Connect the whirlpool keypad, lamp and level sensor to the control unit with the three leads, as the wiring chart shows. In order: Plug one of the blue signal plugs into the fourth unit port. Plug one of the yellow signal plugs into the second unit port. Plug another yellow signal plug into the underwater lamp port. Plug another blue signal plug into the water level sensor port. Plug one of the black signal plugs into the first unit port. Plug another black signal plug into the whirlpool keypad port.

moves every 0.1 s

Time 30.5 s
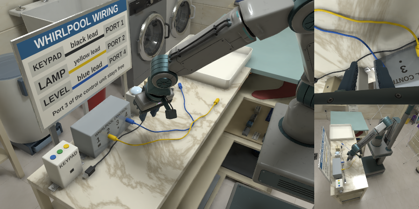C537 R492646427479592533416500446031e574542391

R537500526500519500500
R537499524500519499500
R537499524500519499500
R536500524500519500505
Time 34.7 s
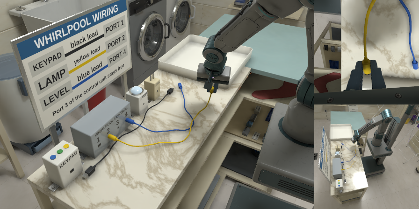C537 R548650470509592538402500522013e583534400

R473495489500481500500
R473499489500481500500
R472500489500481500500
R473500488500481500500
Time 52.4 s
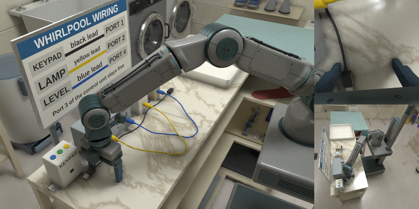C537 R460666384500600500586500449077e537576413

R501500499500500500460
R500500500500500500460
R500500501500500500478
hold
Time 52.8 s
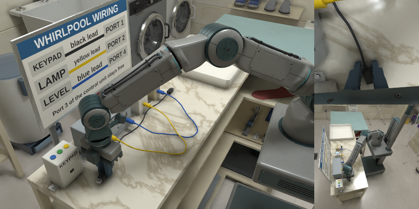C537 R460666384500600500586500449018e537576412

hold
R500498500500500500511
R500492499497500502500
R499485499494500504513
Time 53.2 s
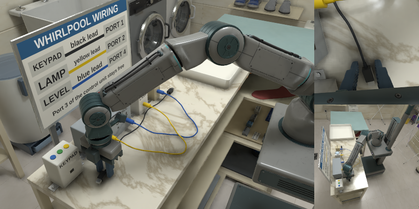C537 R460664384498600497586500449039e538574413

R499484499491500506500
R499487500488500507511
R500489500487500507500
R500488500486500508500
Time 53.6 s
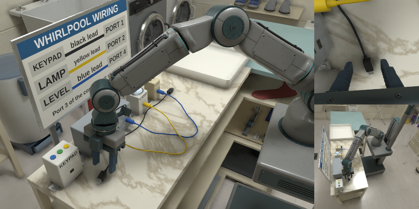C537 R460659384489598481586500449050e541567421

R501489500486500508500
R501490500487500507500
R501493501492500505500
hold
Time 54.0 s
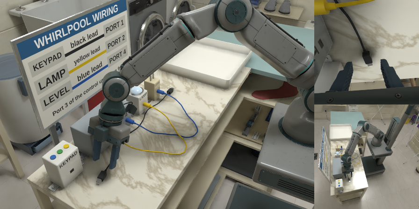C537 R460655384480592467586500449050e545562432

hold
hold
R501506495498494500500
R503513491497488501500
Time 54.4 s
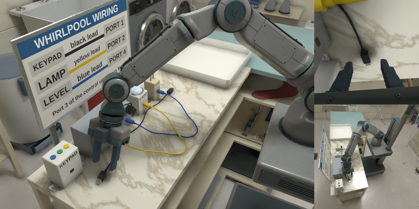C537 R460656383481592466588500452050e544563432

R503518491497486501500
R502517492498488501500
R501515495498493501500
R500512497499497501500
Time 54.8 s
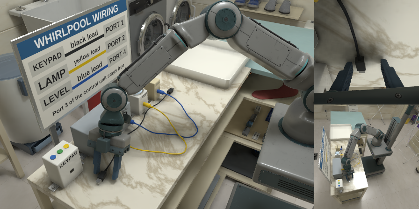C537 R461663380486590460594500466050e541569436

R500507499
R500502500
hold
R501500501500500500460
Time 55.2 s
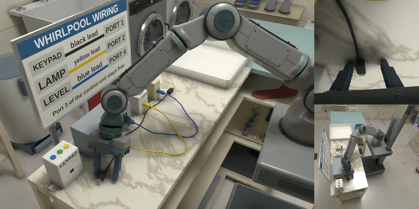C537 R461665380486590459594500467050e540570436

R501500500500500500460
R500500500500500500462
hold
R500500499
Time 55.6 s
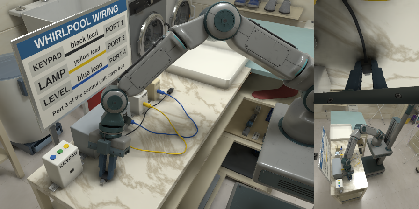C537 R461665380486590459594500467016e540570436

hold
hold
hold
R500489501500503500500
R500479501500506500500
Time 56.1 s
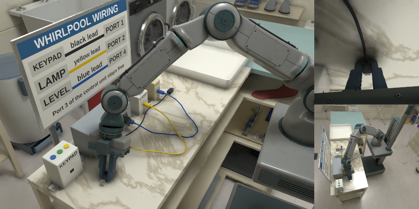C537 R461664380485590460594500466016e540569436

R500479502500511500500
R500488502500516500500
R500493503500519500500
R500493503500520500500
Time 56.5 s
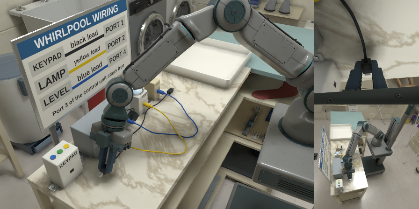C537 R461658380479590463587500450016e545562432

R501493504500519500500
R502494505501519500500
R503495506501519500500
R503495505500519500500
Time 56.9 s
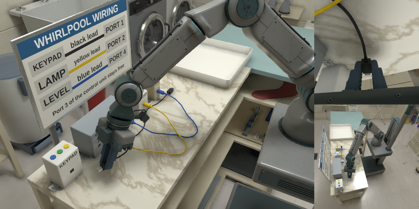C537 R461655382469590470569500428016e550555426

R503497506500520500500
R504497506501520500500
R505498507501519500500
R505498507500519500500
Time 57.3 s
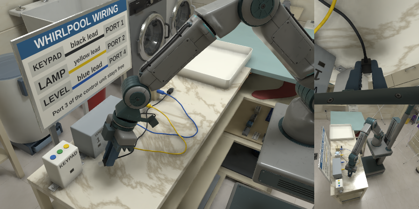C537 R463654385462590482543500410016e555551417

R505499507500519500500
R504499507501519501500
R505500507501519501500
R505500507500519500500
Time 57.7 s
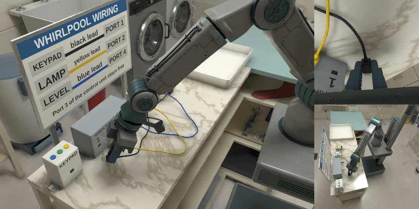C537 R465654388457590493517500401016e559548407

R504500507500519500500
R503501508501520500500
R503501508501520500500
R502501508500519500500
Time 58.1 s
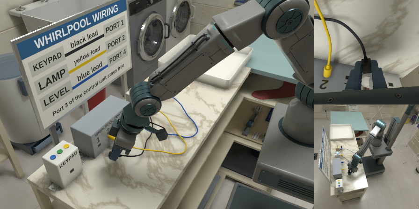C537 R467654391458590505488500401016e562549396

R500501509500519500500
R499502509500519500500
R498502508501519500500
R497503508501518500500
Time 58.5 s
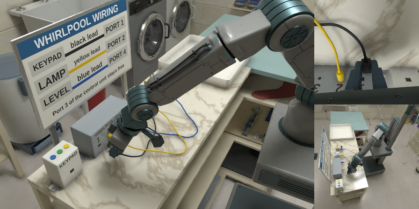C537 R466655395461591516462500408016e562553388

R492505508500513500500
R488507509500508500500
R490505508
R496502504500501501500
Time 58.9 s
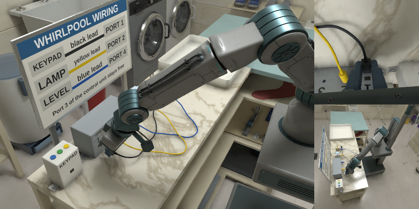C537 R462657398464591522449500414016e559558386

hold
R501499499
hold
R500500500
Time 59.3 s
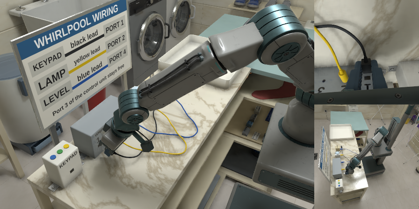C537 R462657398463590522449500414016e559558385

R497500503
R494500506499500499500
R492500506
R493500505
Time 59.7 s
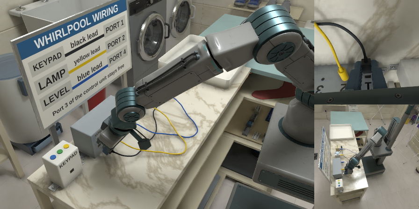C537 R460657400464591521449500414016e557559387

R493500504
R493499505
R491499506
R489500507
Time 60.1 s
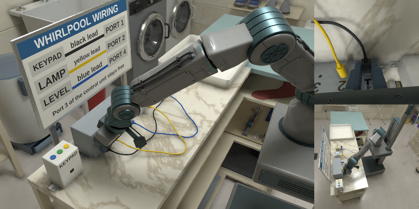C537 R458657401464591521449500414016e555560389

R489500507
R489500507
hold
R493500504
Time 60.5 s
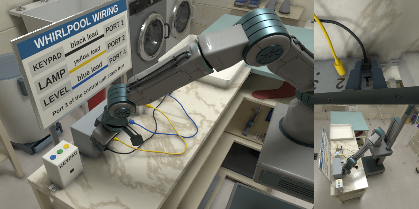C537 R456657402465591521449500414016e553561390

hold
R493500505
R494500504
R498500502
R502500500
R502500499
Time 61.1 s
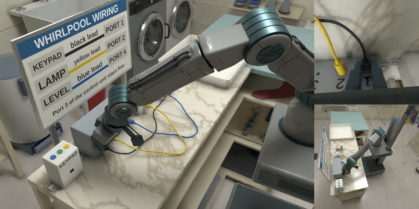C537 R456657402464591521450500414016e554561390

R502500500
R502500500
R502500500
R502500500500500500515
hold
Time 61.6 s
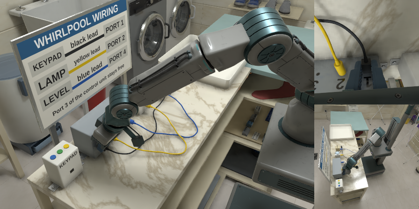C537 R456657402463591521450499414017e554560389

hold
hold
R501498500
R507486498500501500500
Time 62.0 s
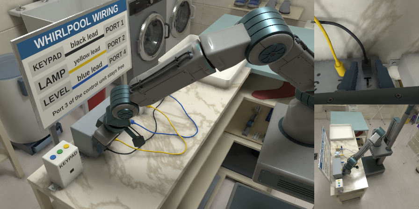C537 R457657402463591521450499414031e555560389

R514473498500503500500
R523467507498509500500e523478497
R528470521497515499500
R530478531497519499500
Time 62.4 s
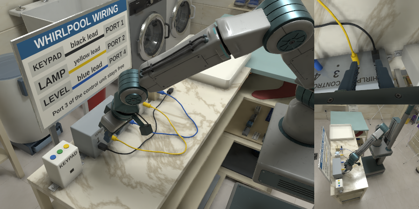C537 R465646405466591523440497420031e563552389

R530483537497520499500
R530487539497519499500
R530488539497519498500
R531488539497519498500
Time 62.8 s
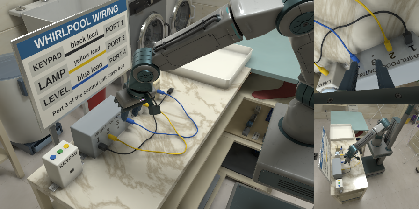C537 R476640419473593526422495437031e570545393

R530487538497519499505
R530487538497519499500
R530488538497519499506
R530488538498519499500
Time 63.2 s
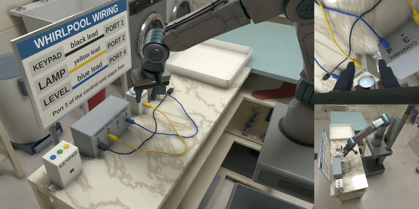C537 R488635435482594528408494461042e575539398

R530488537498519499506
R530488537497518499500
R530488538497518499507
R530488538497519499500
